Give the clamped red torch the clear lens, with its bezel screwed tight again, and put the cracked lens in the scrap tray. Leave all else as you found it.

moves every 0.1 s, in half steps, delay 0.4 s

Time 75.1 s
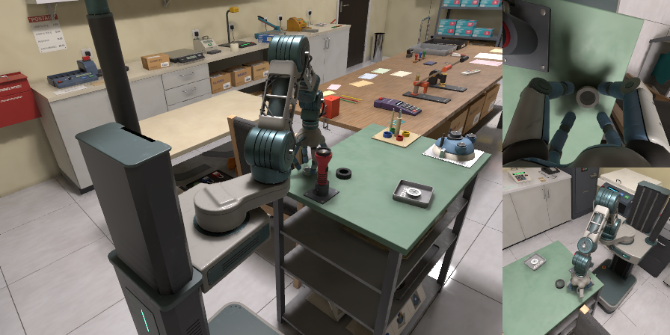C530 R547664537500600500483500599064t500459658i541500657m500542657r458500658e524549490

R500510500
R499518501
R496522501
R497518500
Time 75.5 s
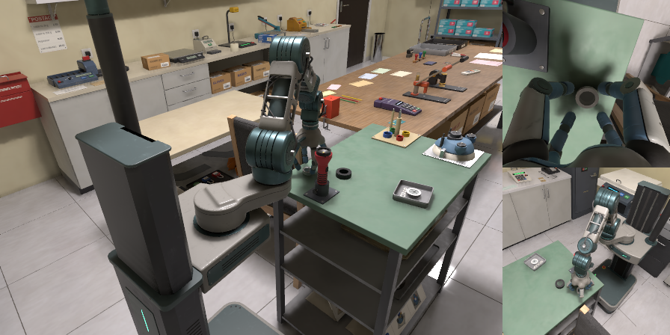C530 R547664537500600500483500599064t500459658i541500657m500542657r458500658e525549489

R499510499
R500504500
hold
hold
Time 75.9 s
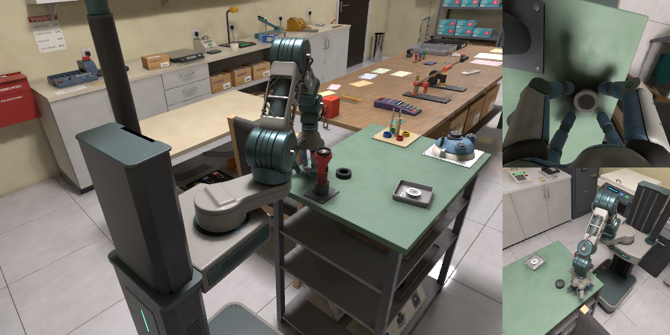C530 R547668537500600500483500599064t500459658i541500657m500542657r458500658e525551491

Rt500506500i495500500m500494500r507500500
Rt500512500i489500500m500488500r513500500
Rt500512500i489500500r513500500
Rt500505500m500492500r504500499
Rt500504499i495500499m500495499r506500498
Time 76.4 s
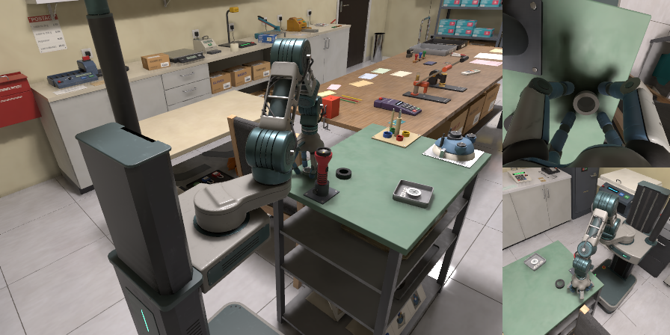C530 R547668537500600500483500599064t500459658i541500657m500542657r458500658e525551492

Rt500507497i491500496m500490496r511500495
R500498500t500510496i487500494m500487494r516500494
R500492500i487500495m500487495r514500495
R500482500t500508497
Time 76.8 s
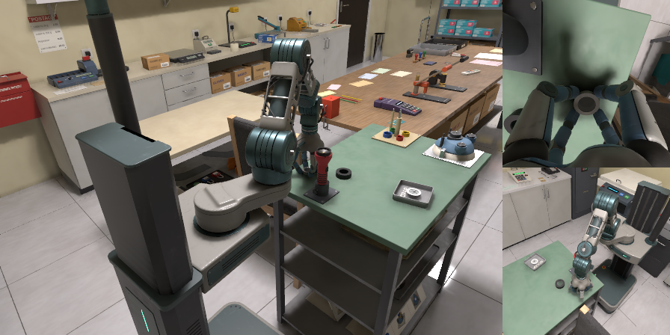C530 R547668537500600500483500599043t500469658i531500658m500531658r469500658e525551492

R500460500i488500496
R500438500499496499500
R500414500499482499500
R499398501500468500500
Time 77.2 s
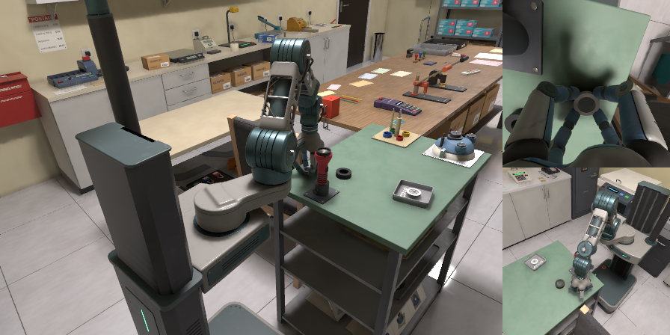C530 R547667537500600500483500599040t500471657i530500657m500530657r471500657e525550491

R500390500499460501500
R500390497499458501500
R502392490499458501500
R505396479499458501500
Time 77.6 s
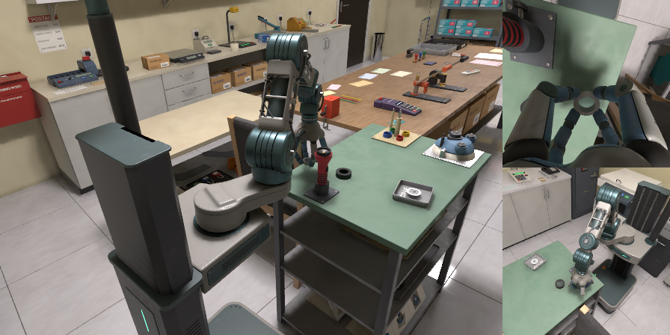C530 R547652537501600500475500597040t500471657i530500657m500530657r471500657e521544482

R510412452499458501500
R513434424499460501500
R518464406500460500500
R518486403499462499500
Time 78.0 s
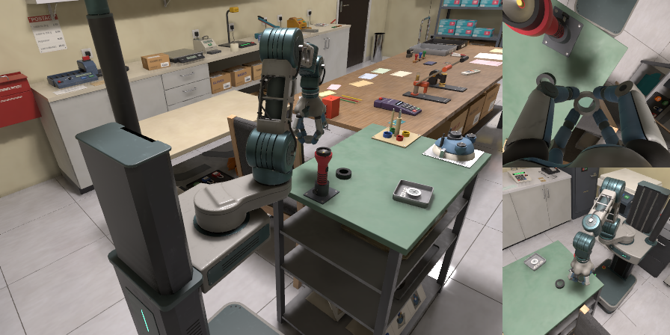C530 R547628536500600501447500585040t500471657i530500657m500530657r471500657e517541472

R515498417497474500500
R510500438499486501500
R507502466
hold
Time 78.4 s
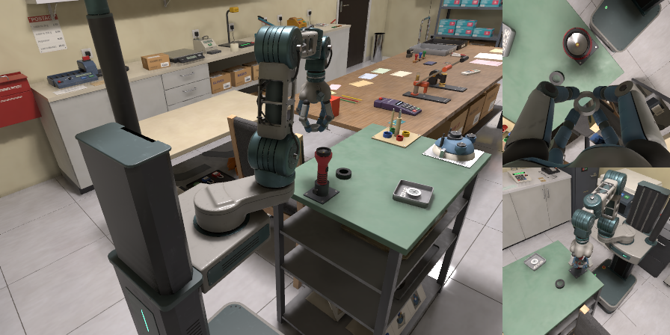C530 R550617519501600501424500565040t500471657i530500657m500530657r471500657e514538455

hold
hold
R503504486
R505510473
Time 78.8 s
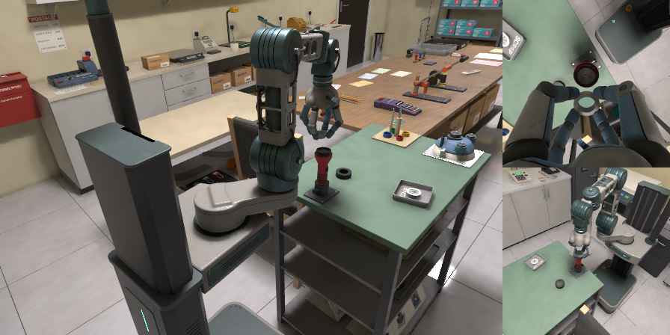C530 R552617508500600501418500557040t500471657i530500657m500530657r471500657e513538448

R507518463
R508524462
R506526475
R503524486
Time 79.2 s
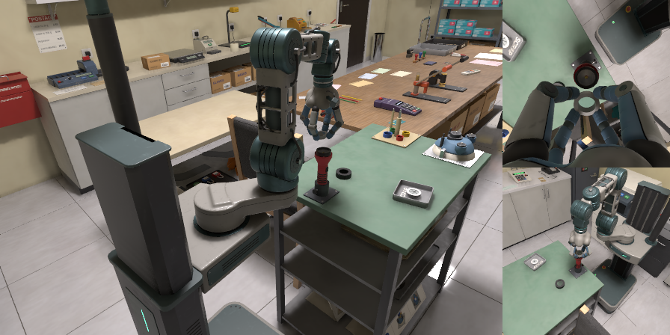C530 R552617506500600500418500558040t500471657i530500657m500530657r471500657e513538446

R502516496
hold
R500500500
hold
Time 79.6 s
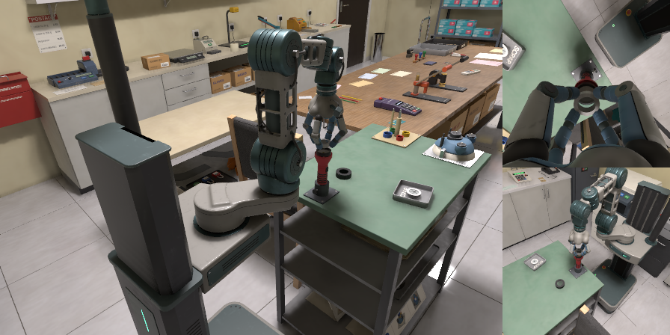C530 R553622500500600500418500558040t500471657i530500657m500530657r471500657e513538443

hold
R499502501
R499506501
R500508500m500487495r512500496
R500506500
R500506500
